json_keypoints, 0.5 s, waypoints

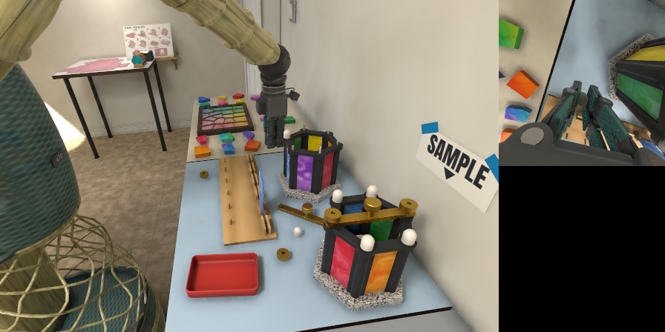R 790 61 89, 0 -1 -100, 11 -99 1, 13. Camera 650 -689 480, 7 84 -53, 99 -11 -5
{"arm": {"points": [790.0, 62.1, 209.0, 787.8, 77.7, 88.9, 791.6, 44.6, 89.1]}}

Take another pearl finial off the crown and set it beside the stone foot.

{"arm": {"points": [782.9, 65.7, 141.1, 781.3, 79.1, 21.1, 784.9, 52.1, 21.2]}}
